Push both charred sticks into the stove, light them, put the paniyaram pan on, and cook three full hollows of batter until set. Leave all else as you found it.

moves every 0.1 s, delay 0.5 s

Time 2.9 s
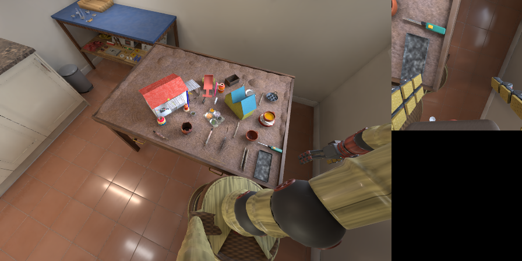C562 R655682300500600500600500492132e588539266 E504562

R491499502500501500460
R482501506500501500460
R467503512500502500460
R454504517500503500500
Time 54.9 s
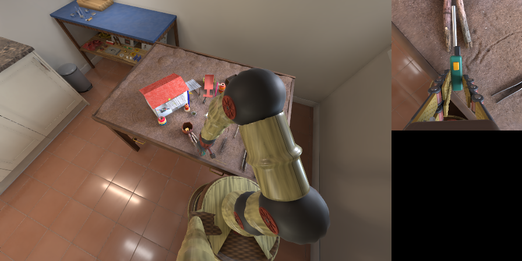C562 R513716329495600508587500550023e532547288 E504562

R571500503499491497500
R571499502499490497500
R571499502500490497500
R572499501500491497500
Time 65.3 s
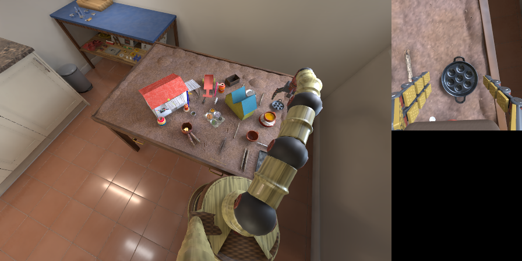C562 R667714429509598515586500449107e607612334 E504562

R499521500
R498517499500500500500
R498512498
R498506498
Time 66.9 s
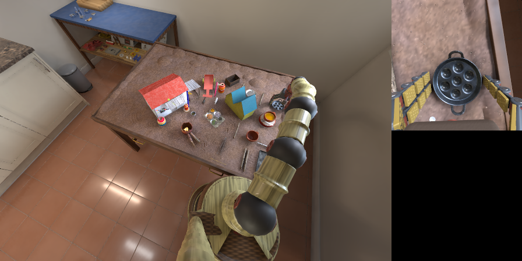C562 R668729427509598515586500449107e608619335 E504562

hold
hold
hold
hold
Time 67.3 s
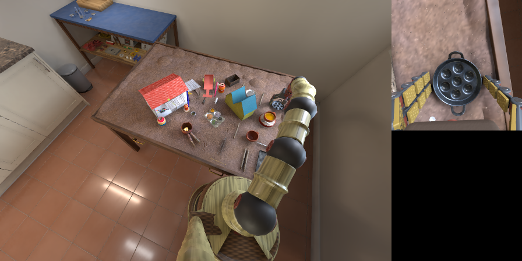C562 R668729427509598515586500449107e608620335 E504562

hold
hold
hold
hold
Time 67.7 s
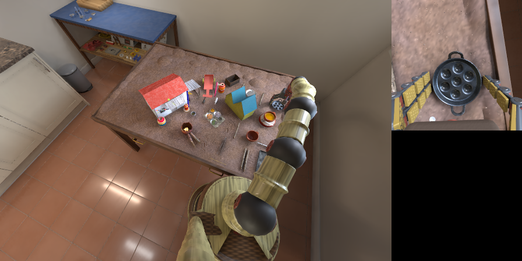C562 R668728427510599514586499448105e608620335 E504562

hold
hold
R498492499
R498481499
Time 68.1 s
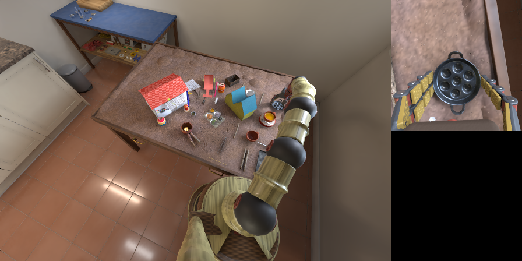C562 R668728427510598514586499448094e608620335 E504562

R499460499
R498443495
R492437486500501499500
R485443476
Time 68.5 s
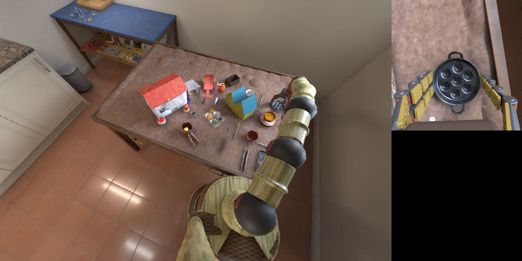C562 R668728427510598514586499448094e608619335 E504562

R478459466499502500500
R473477457499503501500
R469491450498503501500
R466495445499503500500
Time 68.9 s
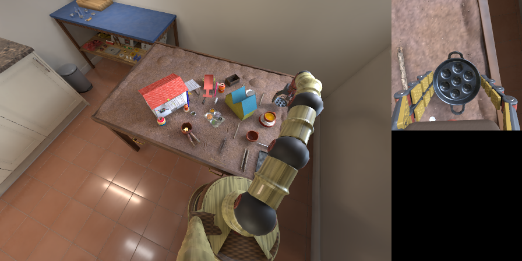C562 R667712425510598515586500448094e605603331 E504562

R463496442499503500500
R462497440499503501500
R462497441498502501500
R462498441498503501500
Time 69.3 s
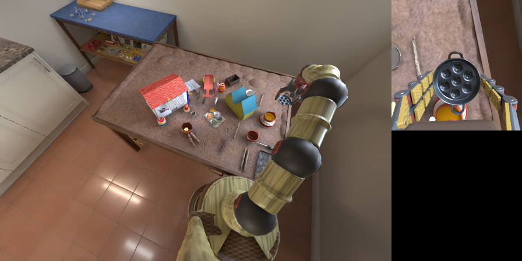C562 R658698411511598515584499446094e599579321 E504562

R460498443499503501500
R456498445499503501500
R451498450499503501500
R445498457499504500500
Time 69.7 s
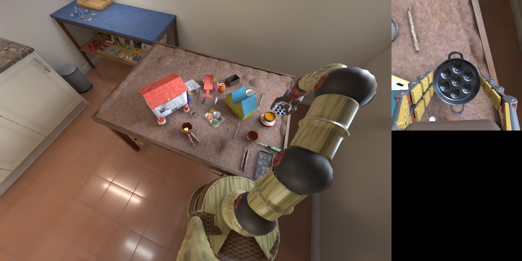C562 R643698388512598515582499442094e590562307 E504562

R440498466499504500500
R436499476499503501500
R433499486499503501500
R431499495499503501500
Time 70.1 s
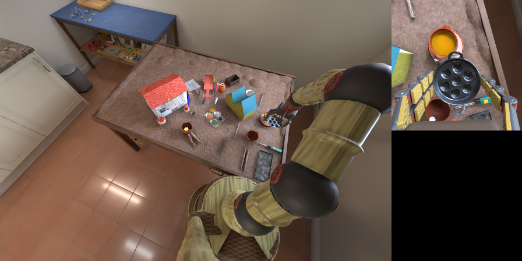C562 R626698365512598514579499439094e579551294 E504562

R431498503499503501500
R431498509500503502500
R431499512500503502500
R432499514
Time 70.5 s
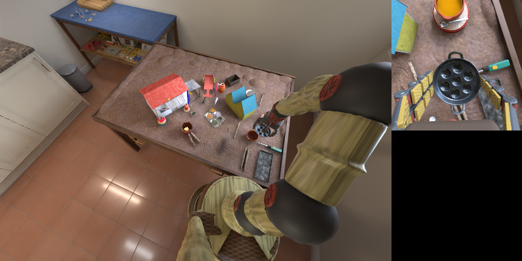C562 R602698353513598513576499435094e566545287 E504562

R432498514500502501500
R432498514501503501500
R432498514501503502500
R432499514500503502500
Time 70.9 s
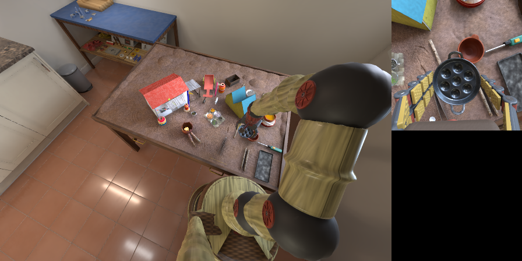C562 R574698355514598511572498431094e554545287 E504562

R432499515500503502500
R432499515500503502500
R432498514500502502500
R432498514500502501500
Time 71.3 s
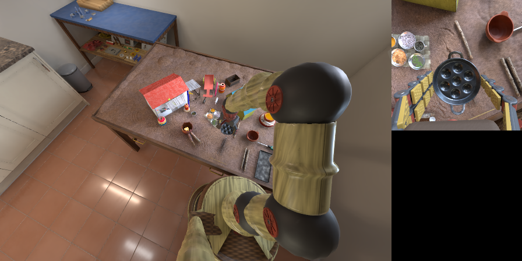C562 R546698361515598511569498428094e542547290 E504562

R434499513501503501500
R438503513501503501500
R451508509
R472514506
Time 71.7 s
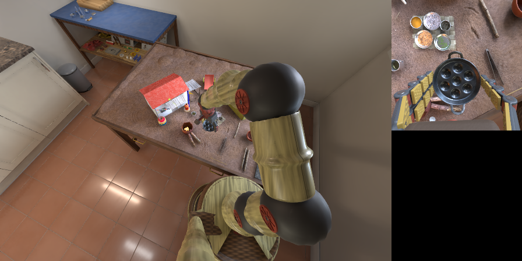C562 R518698367515598510566498425094e530551296 E504562

R490513502500500502500
R499507500
hold
hold
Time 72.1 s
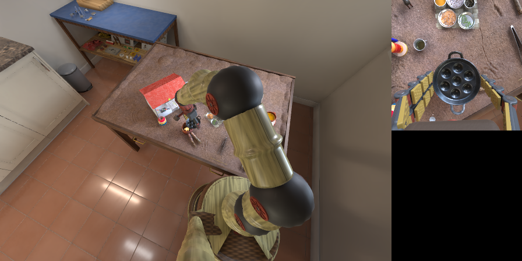C562 R492699372516598510563498422094e517558301 E504562

R500498499
hold
hold
R502498500
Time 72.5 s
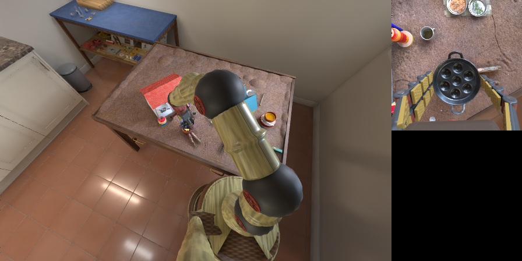C562 R488704373514599510563499422094e515560303 E504562

R503498500
hold
hold
hold
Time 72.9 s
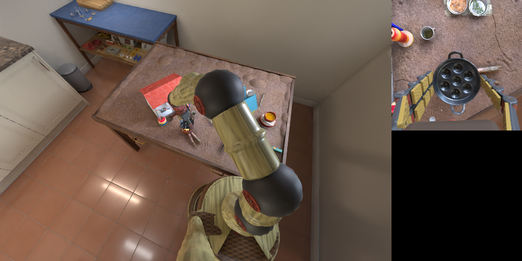C562 R487704373514599510563499422094e515561303 E504562

R501505498
R501511498501500500500
R501514498
R501510499
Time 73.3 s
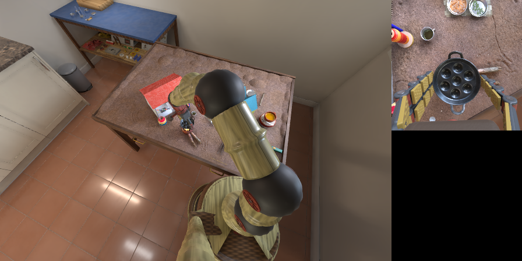C562 R488704374514599510563499422094e516561303 E504562

R501507499
R501504499500500500515
hold
R501499498
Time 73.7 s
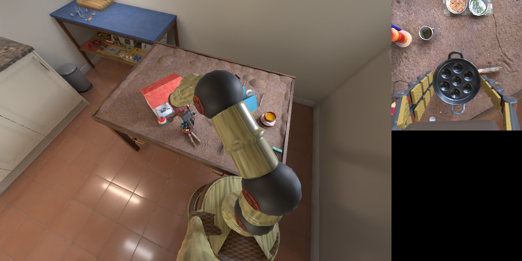C562 R488707373514598510563499422094e514563305 E504562

hold
hold
hold
R501499499
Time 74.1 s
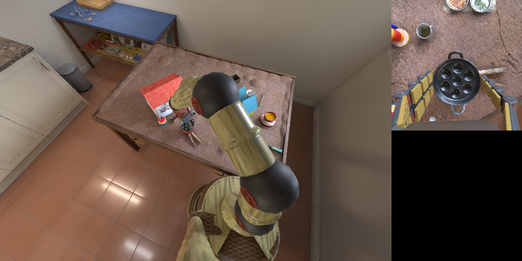C562 R488711374514598510563499422094e514565306 E504562

hold
hold
hold
R501490499
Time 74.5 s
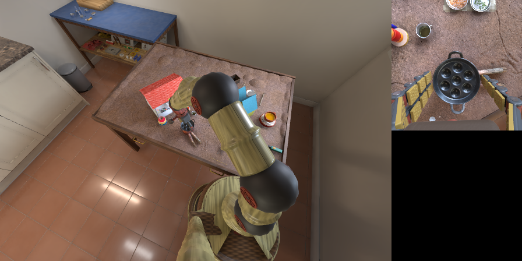C562 R488711373514598510563499422108e514564306 E504562

R503479498500500500495
R513465497501501501500
R526458493500502501500
R544466489499503502500
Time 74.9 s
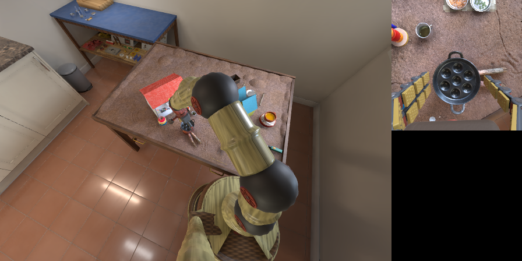C562 R488711373515598510563499422109e514565306 E504562

R558481486499504501500
R566494485499505501500
R567498485499505501500
R567500484498505501500
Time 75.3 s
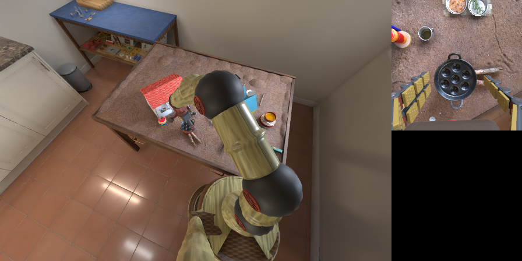C562 R492702372514598511562500422109e520556299 E504562

R567499484499504501500
R567499484499504501500
R567499484499505501500
R567499485499505501500
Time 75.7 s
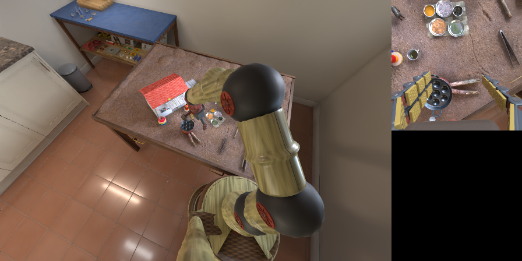C562 R514695367511599509558501419104e533549293 E504562

R568499484499504500500
R568499486499504500500
R568499489499505501500
R568500496499505501500
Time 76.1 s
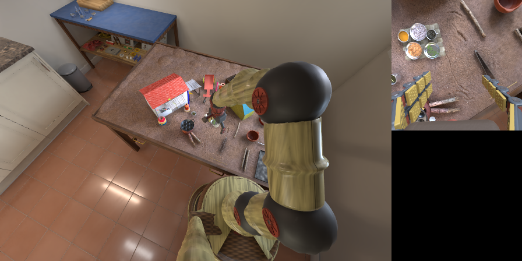C562 R541695361509599507553502415104e546546289 E504562

R569500503499505501500
R567499513498505500500
R565499521498505500500
R560500531499505500500
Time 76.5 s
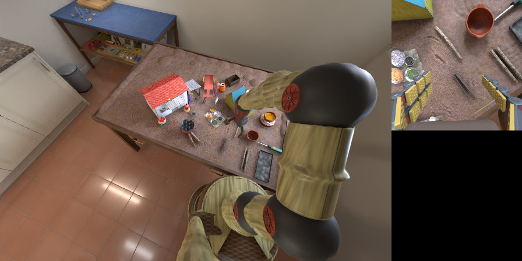C562 R569695355506600506548502412104e557544286 E504562

R557500538499505501500
R552499543499505501500
R549499547500505500500
R546499549500505500500
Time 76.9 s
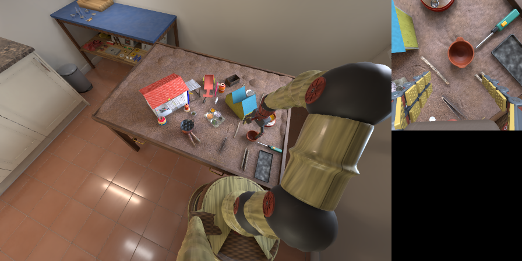C562 R596695358504600504541502409104e570548293 E504562

R544502548500504500500
R538514541500504500500
R529527532500503500500
R515529518
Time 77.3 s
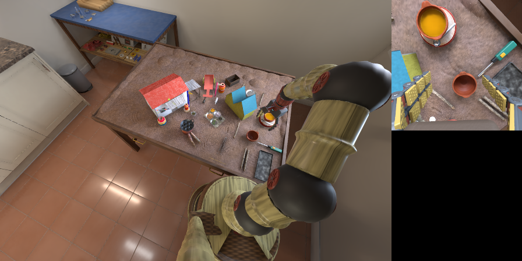C562 R619695373501600501535501406104e582558305 E504562

R505522506
R499510500
hold
hold
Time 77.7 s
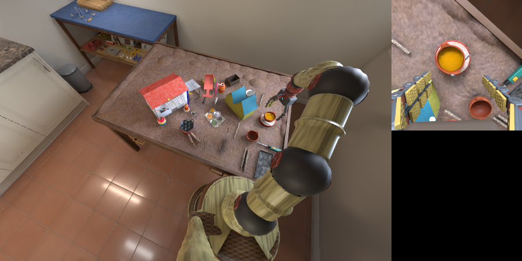C562 R636699391499600500529500404104e593574318 E504562

hold
hold
hold
R498498499
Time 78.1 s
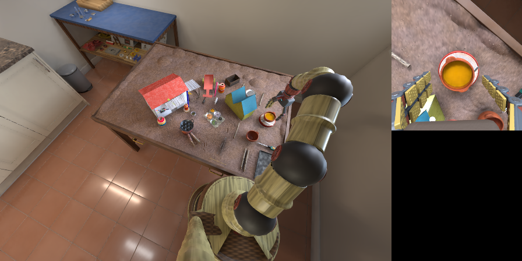C562 R639707394500600500528500404104e594578320 E504562

hold
R498498499
hold
hold
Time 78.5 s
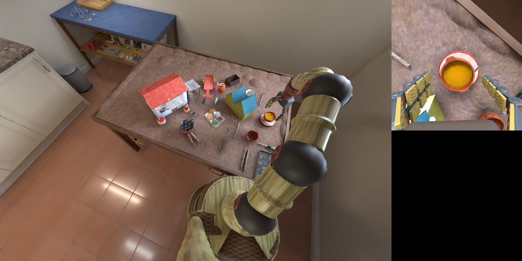C562 R639708395500600500528500404104e594578320 E504562

R499504498
R499511498500501500500
R499518497
R499520498
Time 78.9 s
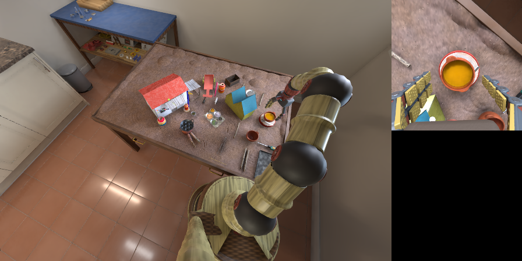C562 R638708395500600500528500404104e594578320 E504562

R498518498
R498513499
R499506499
hold
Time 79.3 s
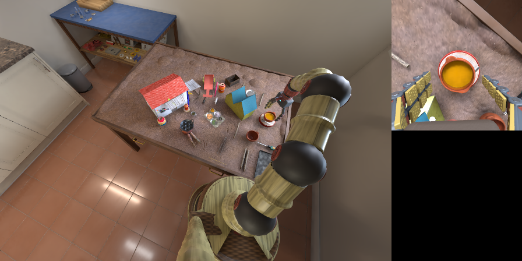C562 R639711395500600500527500404104e595581321 E504562

hold
hold
R499498499500500500467
hold
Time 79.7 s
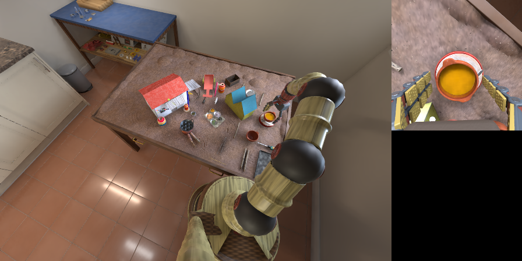C562 R638719394500600500527500404104e596585323 E504562

hold
hold
hold
hold
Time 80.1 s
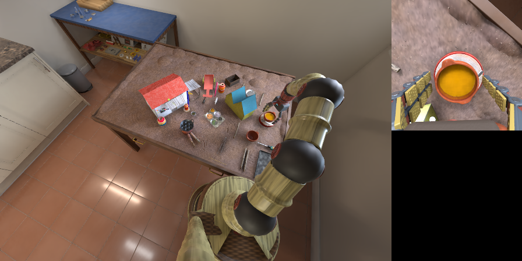C562 R638719394500600500527500404104e596585323 E504562

hold
hold
hold
hold
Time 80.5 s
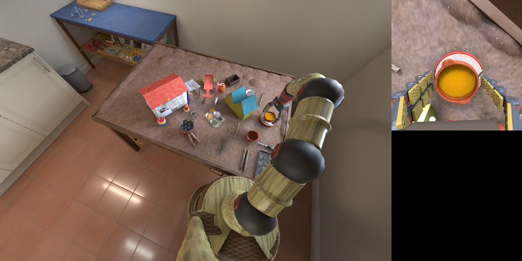C562 R638719394500600500527500404091e596585323 E504562

hold
hold
hold
hold
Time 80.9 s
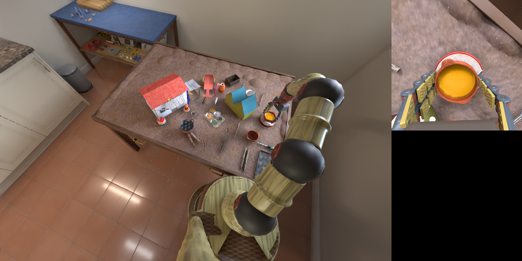C562 R638719394500600500527500404082e596585323 E504562

R499493499
R498487499
R497477497
R494470492
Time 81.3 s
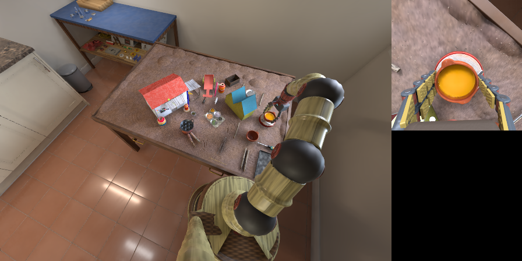C562 R638719394500600500527500404082e596585323 E504562

R487466482500498500500
R478471472500496500500
R472482465500495500500
R470492462499495500500
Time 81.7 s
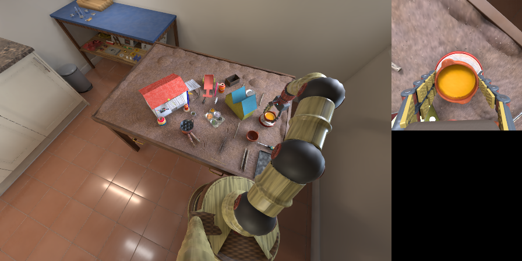C562 R638716394500600500527500404082e595582321 E504562

R470498460499495500500
R469498461499495501500
R467498462499495501500
R465498464499494500500
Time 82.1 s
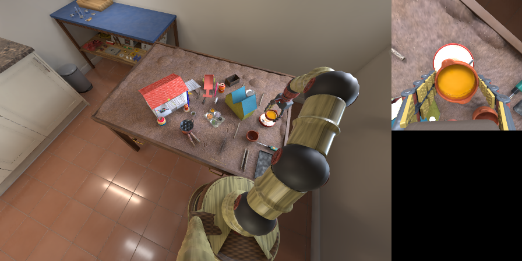C562 R632705386500600501531501405082e589568313 E504562

R463498467499494500500
R460498471499494501500
R457498476500494501500
R454498481500494501500
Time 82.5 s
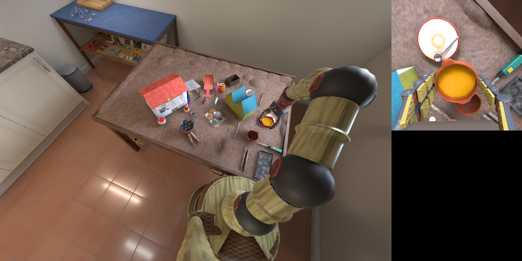C562 R619704370500600501538501407082e582559304 E504562

R452498487499494500500
R451498493499494500500
R451498498500494501500
R451498502500495501500
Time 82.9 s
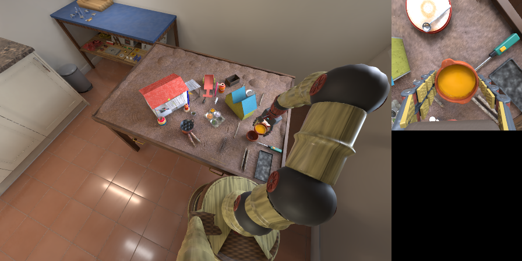C562 R604704358500600500546500411082e574553297 E504562

R452498505500495501500
R452499506500495501500
R452499507500495502500
R452498507500495502500
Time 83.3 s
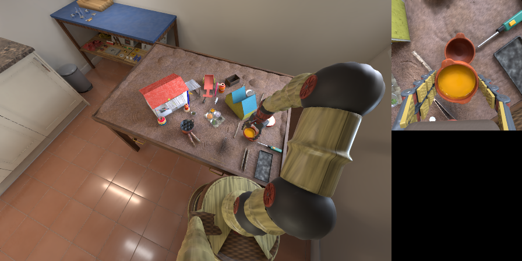C562 R584704354501600500553499415082e564550295 E504562

R452498507500494501500
R452498507500494501500
R452499507501495501500
R452499508501495501500
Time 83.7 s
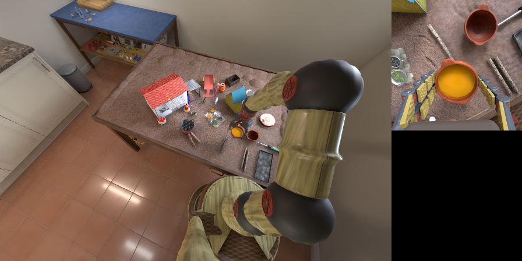C562 R564704356501600500559499420082e555550296 E504562

R454505508500495501500
R458512507500496501500
R471521505500497502500
R484525502
